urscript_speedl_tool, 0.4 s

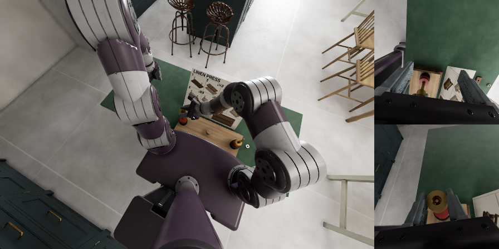R -29 655 333, -73 65 21, 28 0 96, 39. L -176 549 442, 0 100 0, 44 0 90, 92. Base. Camera 858, 0 93 36, 100 0 0

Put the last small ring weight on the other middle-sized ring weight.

speedl(in_tool([-0.019, -0.001, 0.016, 0.00, 0.00, 0.00]), a=5) # right
rq_move(177) # right
speedl(in_tool([0.000, 0.000, 0.000, 0.00, 0.00, 0.00]), a=5) # left
rq_move(6) # left
set_base([0.000, 0.000, 0.000])
